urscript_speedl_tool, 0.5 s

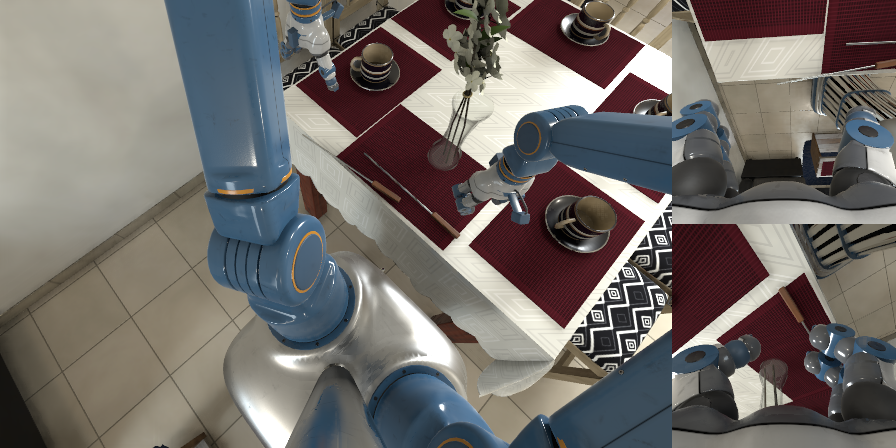R 306 575 276, 0 100 0, -100 0 -10, 42, tips 0 -33 108, 15 32 109, -15 32 109. L -57 514 589, 0 100 0, 68 0 -73, 115, tips 0 72 116, 15 -71 117, -15 -71 117. Camera 755, 0 93 36, 100 0 0

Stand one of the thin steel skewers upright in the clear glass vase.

speedl(in_tool([-0.022, 0.026, 0.096, 0.00, -0.01, -0.69]), a=5) # right
rq_move(164) # right
set_thumb([0.000, 0.002, -0.001]) # right
set_index([0.000, 0.000, 0.000]) # right
set_middle([0.000, 0.000, 0.000]) # right
speedl(in_tool([0.000, 0.000, 0.000, 0.00, 0.00, 0.00]), a=5) # left
rq_move(0) # left
set_thumb([0.000, 0.000, 0.000]) # left
set_index([0.000, 0.000, 0.000]) # left
set_middle([0.000, 0.000, 0.000]) # left
